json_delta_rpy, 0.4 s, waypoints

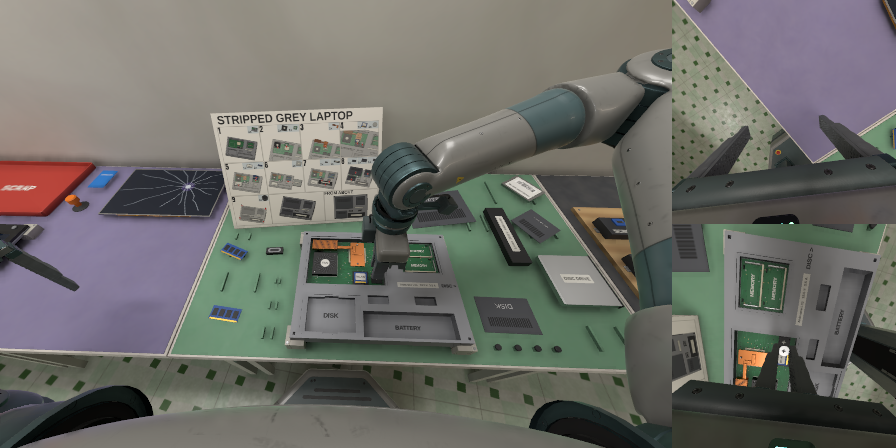R 385 -80 83, 0 0 -100, -100 1 0, 18. L 253 550 125, 0 0 -100, 87 -50 0, 128. Base. Camera 128 3 559, 62 2 -78, 3 -100 0

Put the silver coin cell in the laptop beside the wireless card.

{"right": {"position": {"x": -0.9, "y": -4.1, "z": -11.7}, "rotation": {"roll": -0.1, "pitch": 0.1, "yaw": 0.0}, "grip": 0.07}, "left": {"position": {"x": 0.3, "y": 0.6, "z": -0.3}, "rotation": {"roll": 0.1, "pitch": 0.0, "yaw": 0.0}}}
